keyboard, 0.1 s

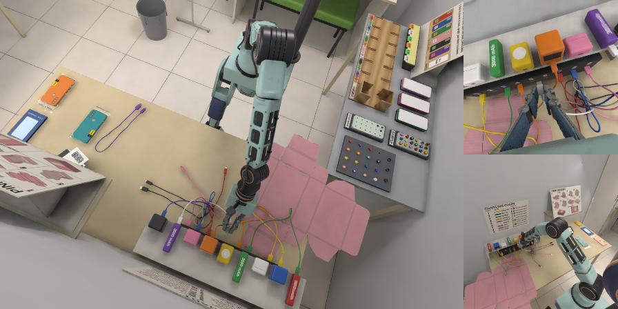R 89 992 120, -20 86 -46, -93 -1 38, 15. Base. Camera 1105, 9 92 38, 100 -10 0

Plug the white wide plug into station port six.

> a3 f7 w1 x15
